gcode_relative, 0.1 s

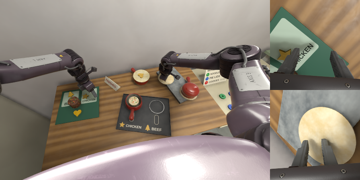R 623 -385 49, 38 -39 -84, -59 60 -54, 25. L 564 176 84, -8 -7 -99, -82 -56 11, 60. Base. Camera 127 -16 688, 54 -13 -83, -22 -97 0

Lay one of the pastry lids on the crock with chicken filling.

T1 G91 G1 X-6.0 Y5.8 Z5.5 A-1.2 B-1.2 C0.1 S24.7
T2 G91 G1 X8.3 Y20.1 Z-4.8 A0.7 B-1.8 C-3.7 S60.3
